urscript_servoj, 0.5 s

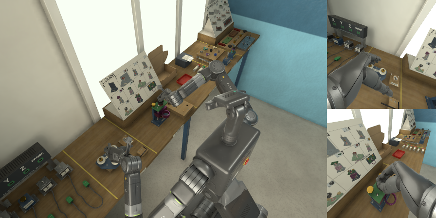R joints 112 26 -102 112 -123 100 -17, 528 -94 209, 57 25 -79, 40 -92 0, 0, tips 16 42 122, 24 51 126, 5 49 124, -10 41 60, -21 40 55. L joints 12 61 13 137 52 -76 95, 440 303 213, 49 -59 -64, -77 -64 0, 96, tips 15 12 123, 21 -106 124, 4 -106 125, -13 -107 122, -28 -104 102. Torso joints 282. Base. Camera -135 555 1145, 47 -48 -74, -73 -68 -2
servoj([1.9568, 0.4506, -1.7785, 1.9628, -2.1407, 1.7380, -0.2951]) # right
rq_move(255) # right
set_thumb([0.016, 0.042, 0.122]) # right
set_index([0.024, 0.051, 0.126]) # right
set_middle([0.005, 0.049, 0.124]) # right
set_ring([-0.010, 0.041, 0.060]) # right
set_little([-0.021, 0.040, 0.055]) # right
servoj([0.2049, 1.0710, 0.2331, 2.3856, 0.9047, -1.3258, 1.6496]) # left
rq_move(0) # left
set_thumb([0.015, 0.012, 0.123]) # left
set_index([0.021, -0.106, 0.124]) # left
set_middle([0.004, -0.106, 0.125]) # left
set_ring([-0.013, -0.107, 0.122]) # left
set_little([-0.028, -0.104, 0.102]) # left
set_torso([0.282])
set_base([0.000, 0.000, 0.0000])

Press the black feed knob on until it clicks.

servoj([2.0089, 0.8080, -1.7619, 2.1016, -2.2108, 1.5170, -0.5706]) # right
rq_move(144) # right
set_thumb([0.016, 0.018, 0.124]) # right
set_index([0.025, 0.074, 0.126]) # right
set_middle([0.005, 0.075, 0.126]) # right
set_ring([-0.010, 0.040, 0.066]) # right
set_little([-0.021, 0.038, 0.058]) # right
servoj([0.2061, 1.0713, 0.2317, 2.3865, 0.9037, -1.3262, 1.6507]) # left
set_base([0.000, 0.000, -0.0006])
